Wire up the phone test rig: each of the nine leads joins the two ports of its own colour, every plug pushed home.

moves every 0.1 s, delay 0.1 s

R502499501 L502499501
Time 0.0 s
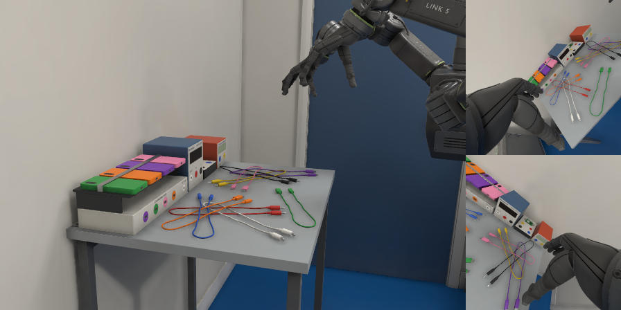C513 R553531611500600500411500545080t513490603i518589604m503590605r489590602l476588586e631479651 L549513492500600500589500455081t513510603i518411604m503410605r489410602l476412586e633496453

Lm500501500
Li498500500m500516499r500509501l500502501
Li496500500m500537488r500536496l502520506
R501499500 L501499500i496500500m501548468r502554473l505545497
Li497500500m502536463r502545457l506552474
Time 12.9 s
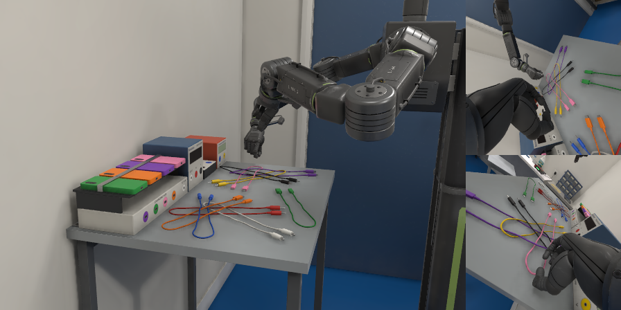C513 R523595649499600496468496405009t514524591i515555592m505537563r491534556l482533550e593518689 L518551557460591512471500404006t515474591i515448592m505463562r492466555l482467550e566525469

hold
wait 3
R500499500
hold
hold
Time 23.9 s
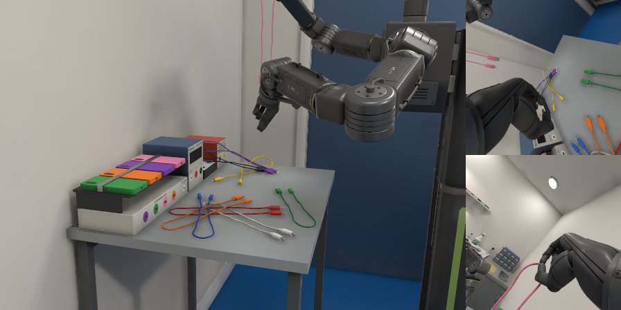C513 R525452617476564427480423439000t514532591i516543592m506538554r492535548l482534544e590487690 L518551557460591512471500404006t515474591i515448592m505463562r492466555l482467550e566525469

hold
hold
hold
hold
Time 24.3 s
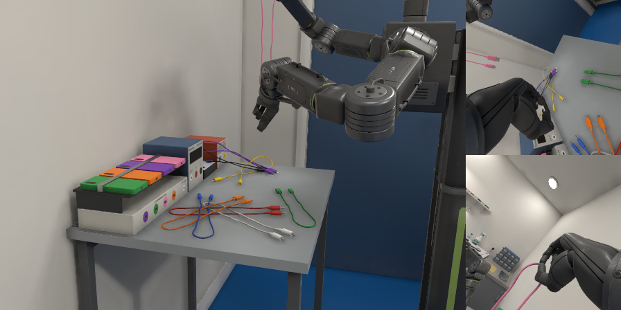C513 R525452617476564427480423439000t514532591i516543592m506538554r492535548l482534544e590487690 L518551557460591512471500404006t515474591i515448592m505463562r492466555l482467550e566525469

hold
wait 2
R501502497501500500500 L501495493
R501506494502500499500 L501490484
R500513487505500498500 L501481466
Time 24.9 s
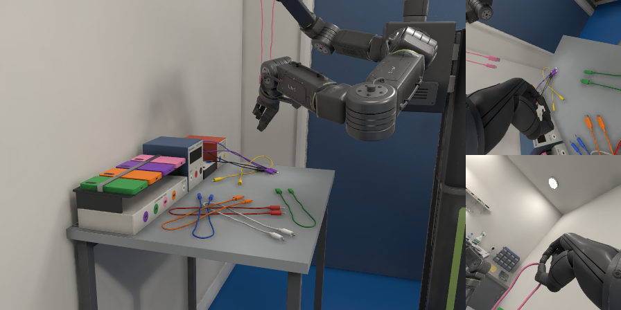C513 R525453616476565428480424438000t514532591i516543592m506538554r492535548l482534544e590487690 L518550555460591512471500404006t515474591i515448592m505463562r492466555l482467550e567523467

R500520480508500498500 L502473451
R499529471511500497500e495495495 L502468445
R498537464513501496500e492491492 L502468448
R497546457516501495500 L501474460
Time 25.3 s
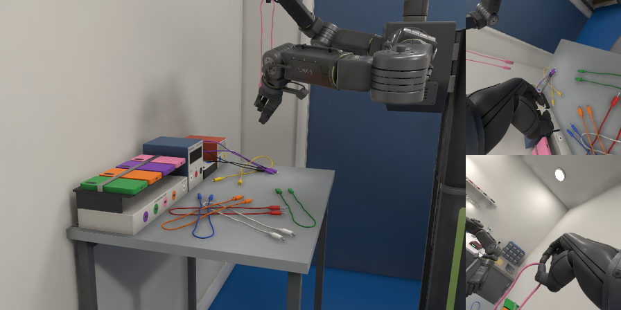C513 R524464606479575437476434429000t514532591i516543592m506538554r492535548l482534544e588486688 L519540537460591512471500404006t515474591i515448592m505463562r492466555l482467550e577498457

R496553452519501494500 L500481472
R495558448521500493500 L500489484
R495560445521500493500e475484470
R496561443522500493500
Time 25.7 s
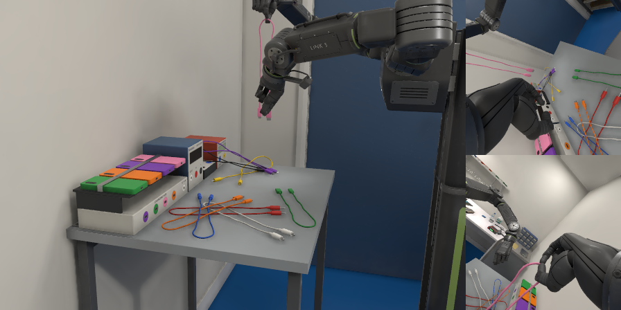C513 R522484589486589456472454416000t514532591i516543592m506538554r492535548l482534544e581482681 L518536531460591512471500404006t515474591i515448592m505463562r492466555l482467550e582483457

R496560443522501494500
R496561444522501494500
R496561445521501494500e471488444
R498559451519500494500e474492444
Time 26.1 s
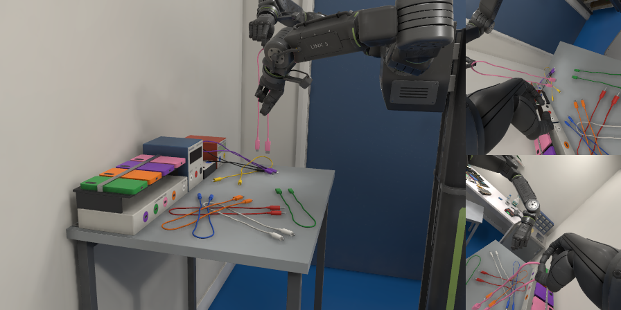C513 R520505571494598480469479407000t514532591i516543592m506538554r492535548l482534544e571477665 L518536531460591512471500404006t515474591i515448592m505463562r492466555l482467550e582483457

R501557458517500495500
R505553471514500496500
R509550484510501498500
R516546501506501499500e497508497
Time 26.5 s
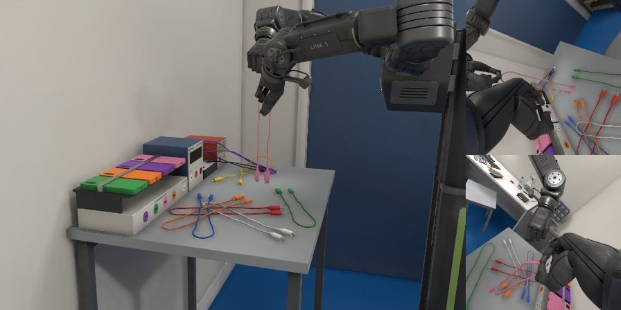C513 R522523562498600495468495405000t514532591i516543592m506538554r492535548l482534544e565477651 L518536531460591512471500404006t515474591i515448592m505463562r492466555l482467550e582483457

R523544514e503507514
R531543527e508507527
R538542534e512508535
R543542539e516507539
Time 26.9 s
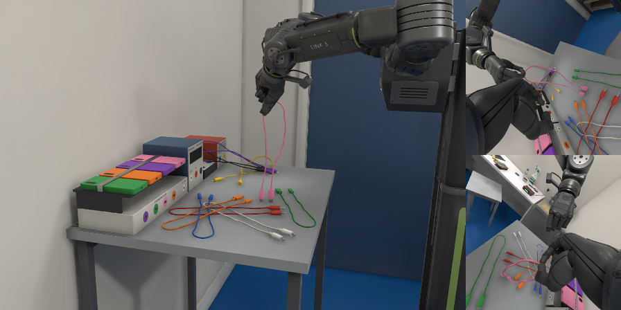C513 R530536568498600497467496406000t514532591i516543592m506538554r492535548l482534544e568479659 L518536531460591512471500404006t515474591i515448592m505463562r492466555l482467550e582483457

R546543542e519507540
R546546542e520510539
R545548541
R543552539
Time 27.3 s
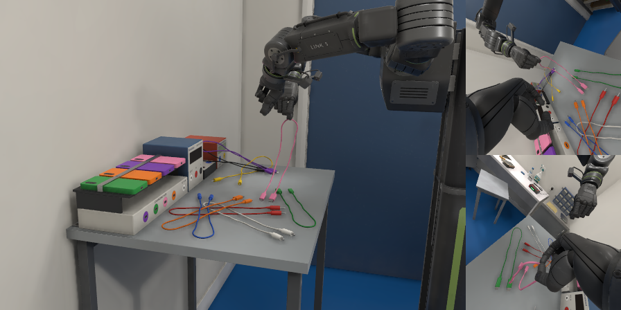C513 R544552582498600496467496406000t514532591i516543592m506538554r492535548l482534544e574483672 L518536531460591512471500404006t515474591i515448592m505463562r492466555l482467550e582483457

R541554537
R539557535
R537557533
R534556530
